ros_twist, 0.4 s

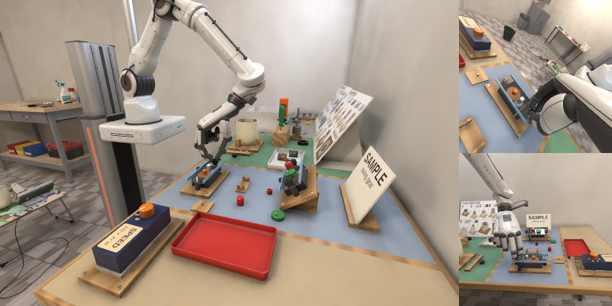R 493 -160 73, 1 1 -100, -93 -36 -1, 7, tips 25 58 172, 33 85 176, 8 87 176, -14 57 90, -30 56 81. Base. Camera 774 -805 340, -31 89 -34, 95 32 -3

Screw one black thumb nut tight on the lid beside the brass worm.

twist: {linear: {x: -0.002, y: 0.002, z: 0.000}, angular: {x: 0.01, y: 0.00, z: 1.91}}
gripper: {position: 0.032}
thumb: {thumb_x: 0.000, thumb_y: 0.005, thumb_z: -0.001}
index: {index_x: 0.000, index_y: -0.003, index_z: -0.001}
middle: {middle_x: -0.001, middle_y: 0.000, middle_z: -0.001}
ring: {ring_x: 0.000, ring_y: 0.000, ring_z: 0.000}
little: {little_x: -0.001, little_y: -0.002, little_z: 0.005}
cmd_vel: {linear: {x: 0.000, y: 0.000}, angular: {z: 0.000}}
